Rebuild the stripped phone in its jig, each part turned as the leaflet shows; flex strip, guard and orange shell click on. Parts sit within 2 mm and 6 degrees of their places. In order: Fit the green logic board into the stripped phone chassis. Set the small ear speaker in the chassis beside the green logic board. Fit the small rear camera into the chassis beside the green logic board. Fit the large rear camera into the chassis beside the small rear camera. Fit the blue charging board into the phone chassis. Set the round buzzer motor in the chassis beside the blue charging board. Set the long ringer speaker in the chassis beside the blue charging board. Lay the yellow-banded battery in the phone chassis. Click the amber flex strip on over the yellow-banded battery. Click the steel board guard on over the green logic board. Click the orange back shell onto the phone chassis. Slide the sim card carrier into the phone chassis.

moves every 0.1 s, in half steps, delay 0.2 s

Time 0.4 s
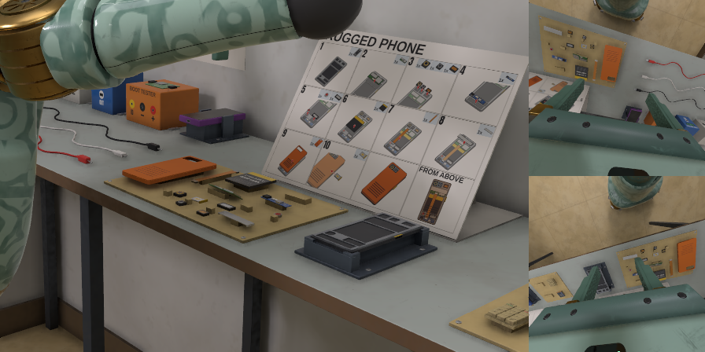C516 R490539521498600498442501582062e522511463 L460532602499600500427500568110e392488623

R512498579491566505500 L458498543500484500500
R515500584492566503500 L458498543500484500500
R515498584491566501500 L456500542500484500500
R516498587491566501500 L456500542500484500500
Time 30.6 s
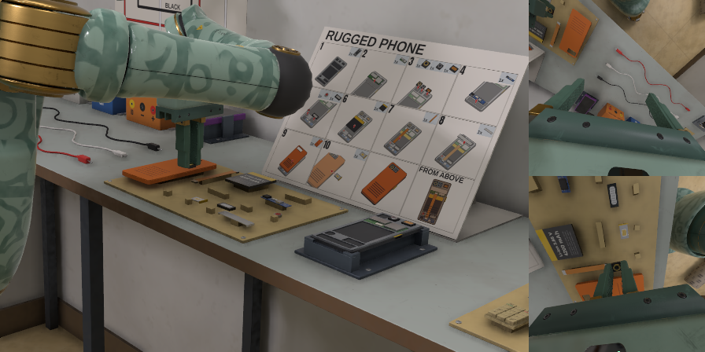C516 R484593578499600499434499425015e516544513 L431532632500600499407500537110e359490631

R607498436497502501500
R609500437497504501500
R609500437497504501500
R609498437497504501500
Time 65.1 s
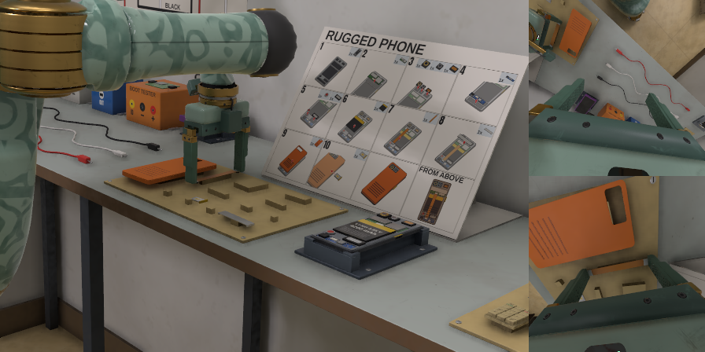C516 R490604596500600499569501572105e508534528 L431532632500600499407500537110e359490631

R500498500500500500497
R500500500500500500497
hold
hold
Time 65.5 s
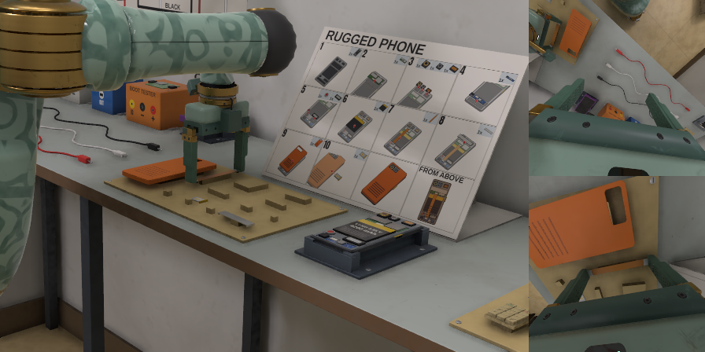C516 R490604596500600499569501572104e508534528 L431532632500600499407500537110e359490631

R501488498
R501474498
R505460489
R515452476
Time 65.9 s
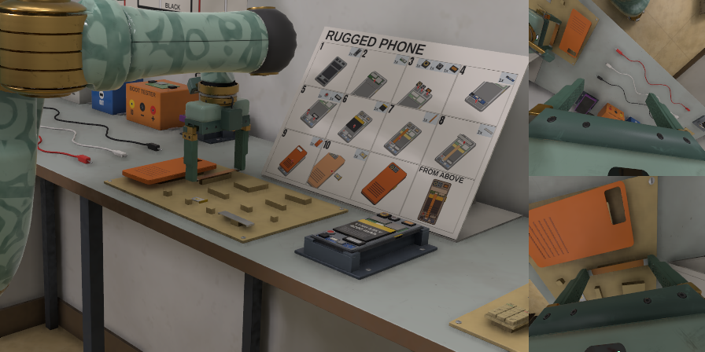C516 R490602596500600499569501572104e508533527 L431532632500600499407500537110e359490631

R534454449500502500500
R551466424
R564482405
R569494399
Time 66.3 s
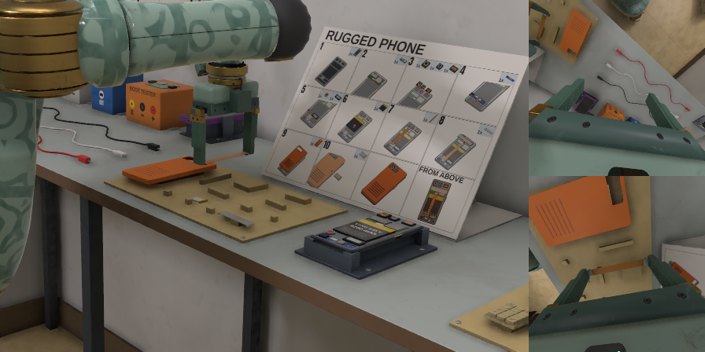C516 R497593586500600500570500572104e515526517 L431532632500600499407500537110e359490631

R569498397498502499500
R573500394
R571500393
R571500393
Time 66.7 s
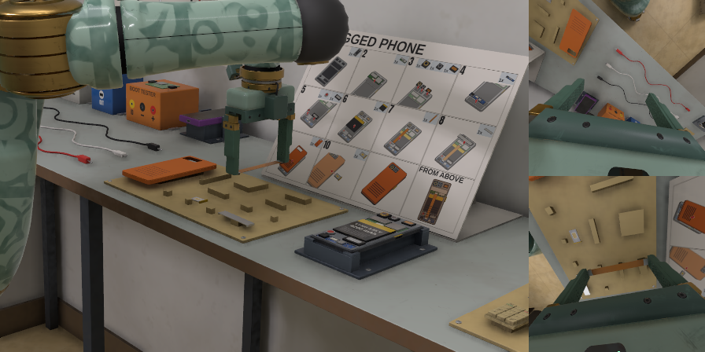C516 R512592565500600500570500571104e524525494 L431532632500600499407500537110e359490631

R570500395
R572500396
R573502394498502499500
R569502397
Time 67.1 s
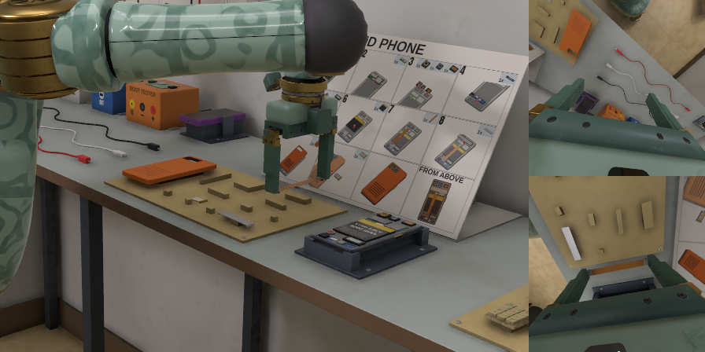C516 R526592545500600499570500571104e525524476 L431532632500600499407500537110e359490631

R561506406
R551512426
R535518447498502499500
R520520467
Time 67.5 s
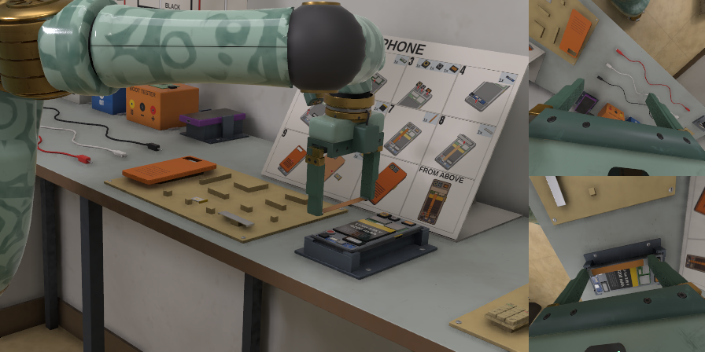C516 R541593523500600499571501571104e522526455 L431532631500600499407500537110e359490631

R509514484
R503504497500500500500
R500500500
hold
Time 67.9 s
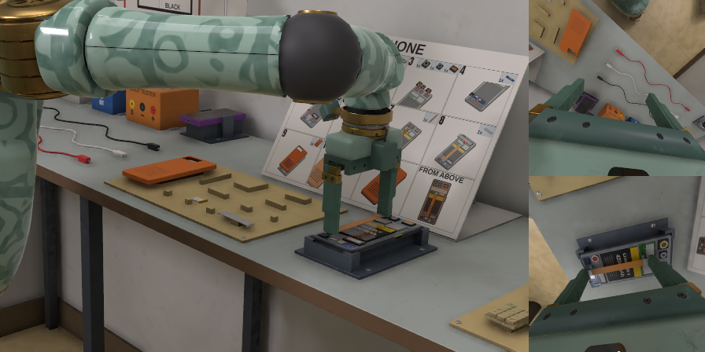C516 R544596519500600498572501570104e521527452 L431532632500600499407500537110e359490631

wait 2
R500504500500500500490
R498508499
R498510499
R500508500
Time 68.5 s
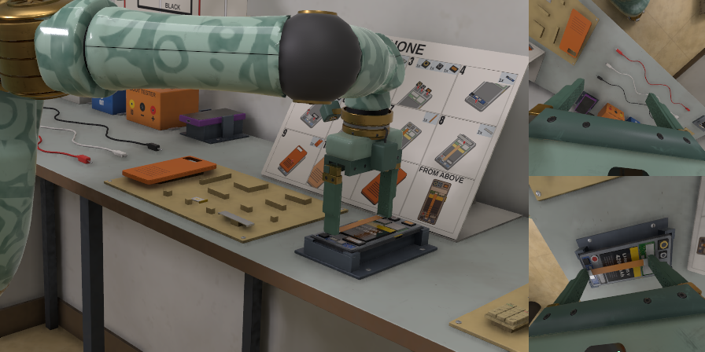C516 R544597519500600498571501570104e521528452 L431532632500600499407500537110e359490631

hold
hold
hold
hold
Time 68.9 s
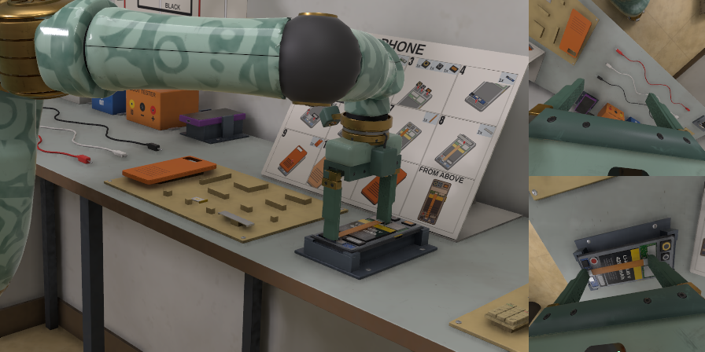C516 R544598519500600498571501570104e521528452 L431532632500600499407500537110e359490631

R500504500
R500508500
R500510500
R500512500
R501514498
R501516498
hold
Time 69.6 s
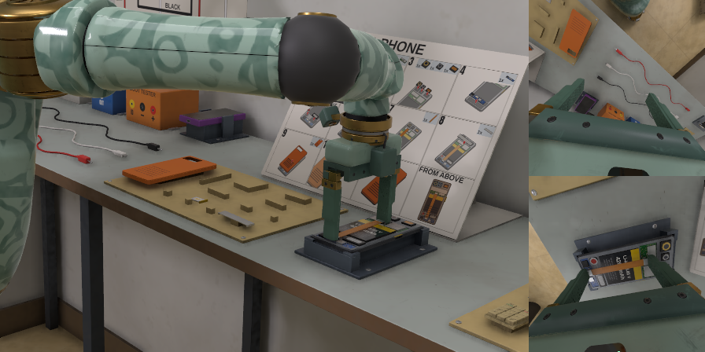C516 R544599519500600499572501570104e521528453 L430532631500600499407500537110e359490631

hold
hold
R500508500
R500504500
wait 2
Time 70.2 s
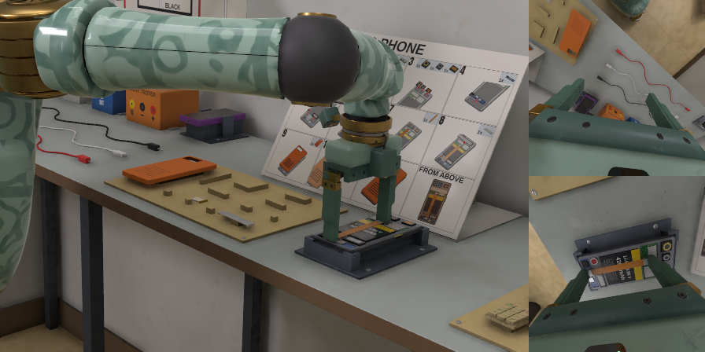C516 R544599519500600498572501570104e521528452 L430532631500600499407500537110e359490631

R500500500
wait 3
R500500500500500500510
R500500500500500500504
hold
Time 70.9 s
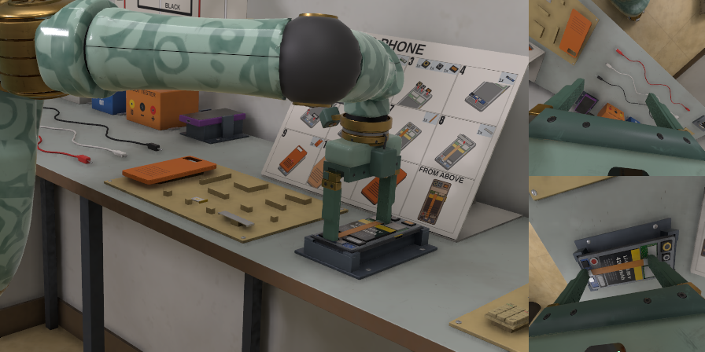C516 R544599519500600498572501570106e521528453 L431532632500600499407500537110e359490631

hold
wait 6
R498494499
R498486499500502500500
R490478504500512500500
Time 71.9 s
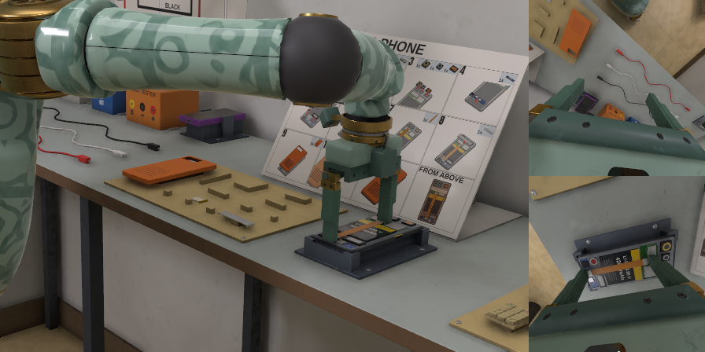C516 R544599519500600498572501570108e521528452 L431532632500600499407500537110e359490631

R478476512500526500500
R460482522500542500500
R445488529500556500465
R434492533500560500500
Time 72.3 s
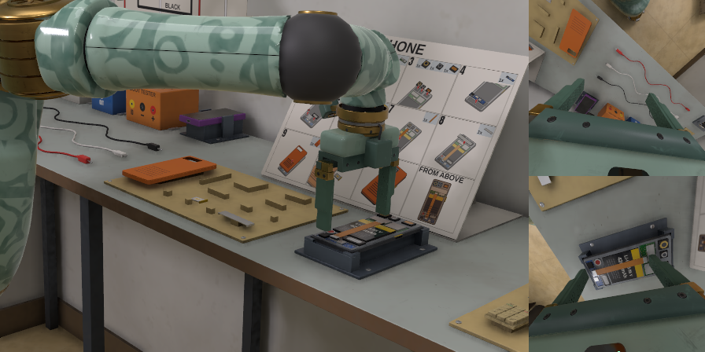C516 R542595520500600499578501563108e521527452 L431532631500600499407500537110e359490631

R431494534500560500500
R431498534500562500500
R431500536502562501500
R431500536501562503500
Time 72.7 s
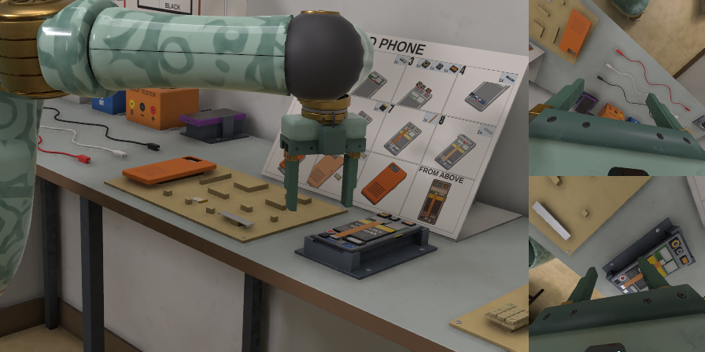C516 R527593528501600498598499519073e523528458 L431532632500600499407500537110e359490631

R431502536501562503500
R433506537500562500500
R434512533500562500500
R445522527502562501500
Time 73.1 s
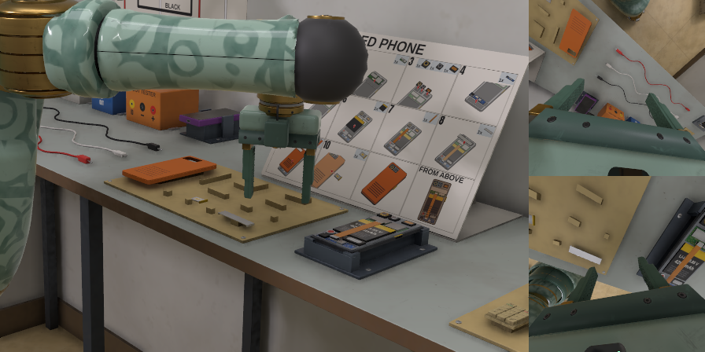C516 R514593535500600499598500478073e524530464 L431532632500600499407500537110e359490631

R461528520502560501500
R478528512500548500500e501518522
R490524504499534502500
R496512500502518501500
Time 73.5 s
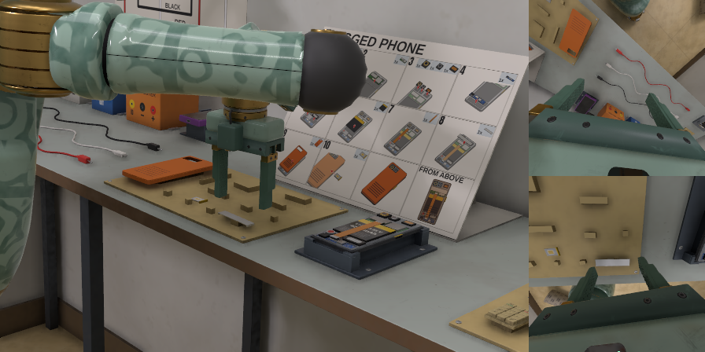C516 R502598541500600499575499434073e525536474 L431532632500600499407500537110e359490631

R498502499502506501500
hold
hold
R499508497
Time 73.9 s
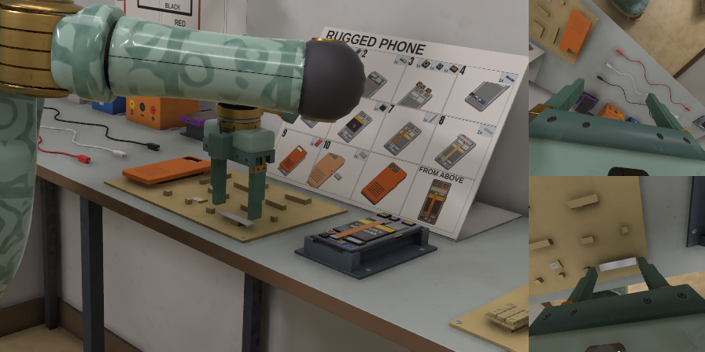C516 R501601542500600500567500426073e525537474 L431532631500600499407500537110e359490631

R499516497498500499500
R499516497
R500510500
R500504500
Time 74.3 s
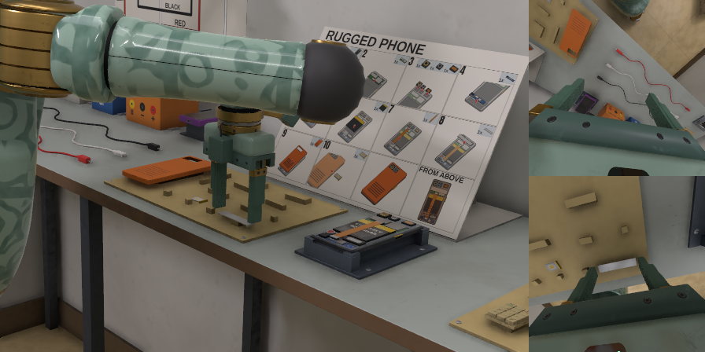C516 R501603541500600499567499426073e525538475 L431532631500600499407500537110e359490631

hold
hold
R498498499500500500493
hold
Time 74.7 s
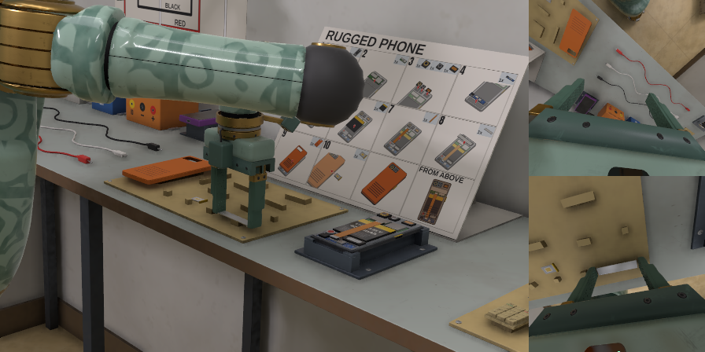C516 R501604542500600499567499426073e525538475 L431532632500600499407500537110e359490631

R500500500500500500496
R500500500
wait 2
R498488499
R501476498
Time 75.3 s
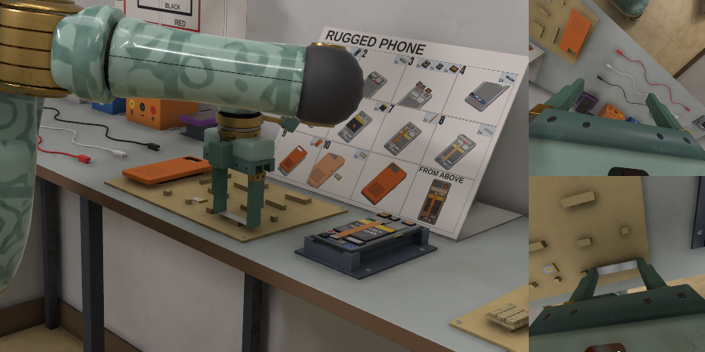C516 R501604542500600499567499426069e525538475 L431532632500600499407500537110e359490631

R512460496
R529450493500498500500
R563454485
R594468477500498500500
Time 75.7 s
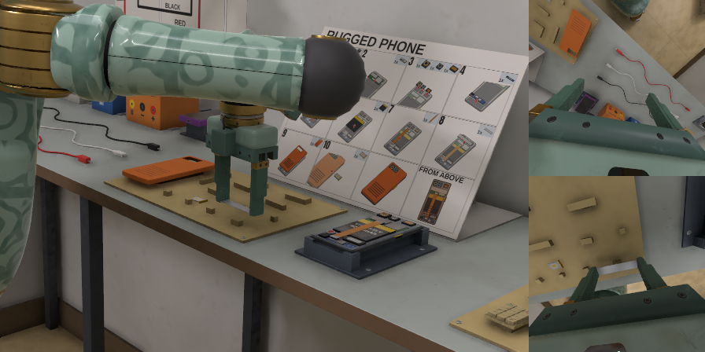C516 R504596541500600499567499426069e525534473 L431532632500600499407500537110e359490631

R616482471
R625494470
R630500470501498498500
R628502469
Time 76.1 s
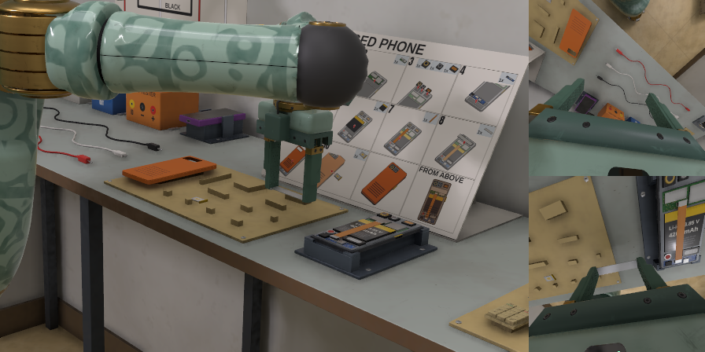C516 R527592536499600498568500427069e524531464 L431532631500600499407500537110e359490631

R611506473499498497500
R591512480499498497500
R565520486
R536524491499498497500
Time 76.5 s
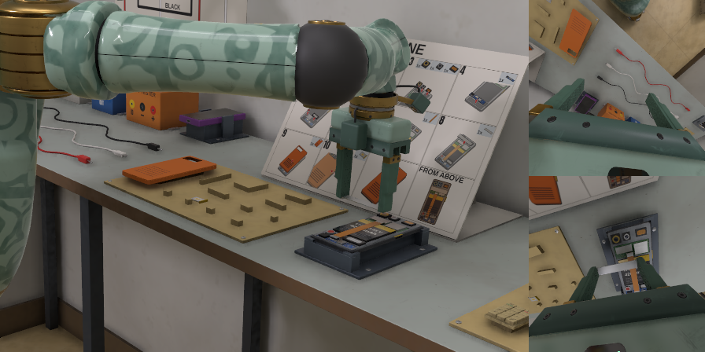C516 R551594530499600498569499428069e524531464 L431532631500600499407500537110e359490631

R515518495
hold
hold
hold
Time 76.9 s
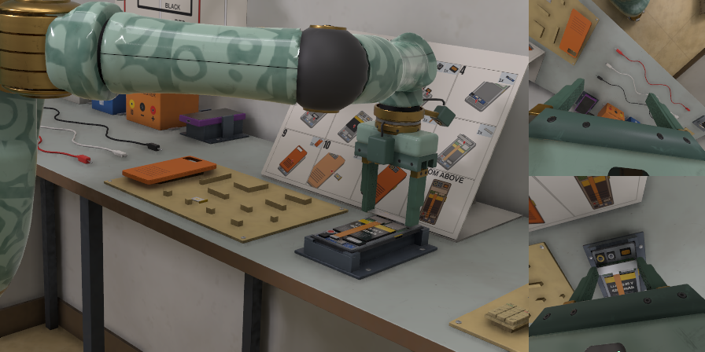C516 R556597529500600498570498429069e525532466 L431532632500600499407500537110e359490631

R498504499502500501490
R498508499
R500508500
R500506500
hold
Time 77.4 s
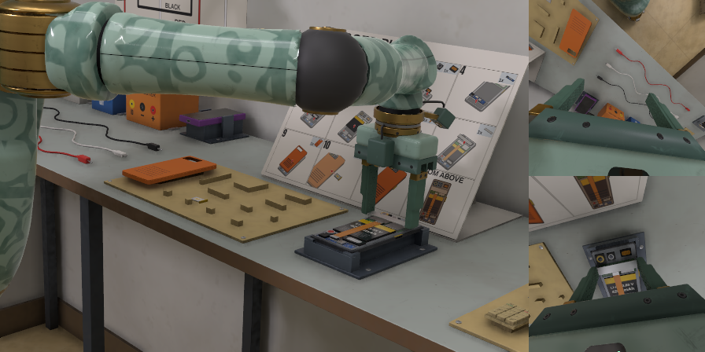C516 R556599529499600498570499428068e525533465 L431532632500600499407500537110e359490631

hold
R498506499
R498510499
R498512499
R498516499
